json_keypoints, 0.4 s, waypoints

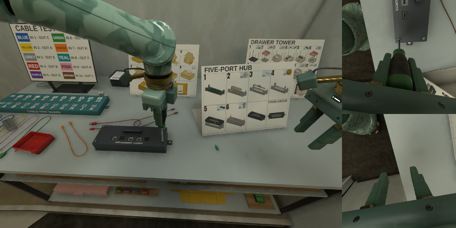R 377 -314 229, 0 -1 -100, 100 -1 0, 39. L 462 48 190, 1 1 -100, 96 -28 1, 29. Base. Camera 171 4 476, 74 4 -68, 5 -100 0
{"right": {"points": [377.3, -313.6, 349.5, 347.3, -314.0, 229.5, 406.8, -314.5, 229.4]}, "left": {"points": [460.7, 47.6, 309.6, 485.4, 41.6, 189.8, 438.5, 55.2, 189.4]}, "base": [0.0, 0.0, 0.000]}

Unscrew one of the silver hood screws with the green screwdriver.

{"right": {"points": [377.6, -313.2, 349.6, 347.6, -313.5, 229.7, 407.1, -314.0, 229.6]}, "left": {"points": [461.6, 47.9, 314.6, 480.5, 43.1, 194.6, 443.3, 54.6, 194.6]}, "base": [-0.1, 0.0, 0.000]}
